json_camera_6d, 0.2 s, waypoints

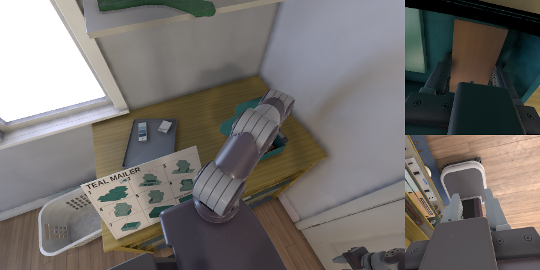R 467 441 621, -6 58 81, 36 77 -52, 38. L 329 36 1004, 0 56 83, 92 -32 22, 61. Base. Head 68 56. Camera 886, 0 -56 -83
{"right": {"position": [0.467, 0.441, 0.621], "rotation": [0.930, -0.262, 0.257, 0.362, 0.771, -0.524], "gripper": 0.038}, "left": {"position": [0.329, 0.036, 1.004], "rotation": [-0.383, -0.767, 0.514, 0.924, -0.317, 0.215], "gripper": 0.061}, "base": [0.000, 0.000, 0.000], "head": [1.186, 0.978]}

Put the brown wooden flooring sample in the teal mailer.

{"right": {"position": [0.467, 0.442, 0.621], "rotation": [0.930, -0.262, 0.257, 0.362, 0.772, -0.523], "gripper": 0.038}, "left": {"position": [0.328, 0.044, 1.016], "rotation": [-0.382, -0.770, 0.511, 0.924, -0.320, 0.210], "gripper": 0.048}, "base": [0.000, 0.000, 0.000], "head": [1.185, 0.978]}
